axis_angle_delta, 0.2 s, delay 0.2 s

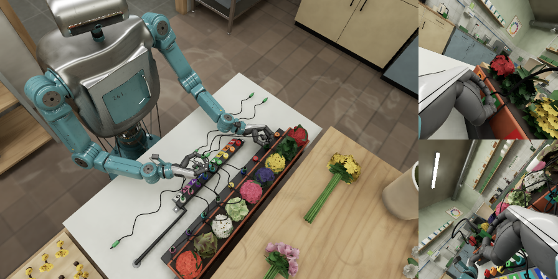R 528 35 1015, 8 99 15, 100 -9 3, 2, tips 17 34 106, 18 57 107, 6 45 62. L 671 317 924, 96 -17 -23, -17 -99 0, 0, tips 18 -38 105, 19 -51 108, 7 -45 63. Base. Camera 808 -325 1945, -30 40 -87, 74 67 5

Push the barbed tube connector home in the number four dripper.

right position: -2.4 3.8 0.9; rotation: 0.65 0.76 0.01 0.3; gripper: 0.0; thumb: 0.3 1.7 -1.0; index: 0.4 -1.6 -1.0; middle: 0.0 0.0 0.0
left position: -0.3 0.1 0.6; rotation: 0.56 0.81 -0.18 0.2; gripper: 1.2; thumb: 0.0 1.1 0.2; index: -0.2 -1.6 0.0; middle: 0.0 0.2 1.1
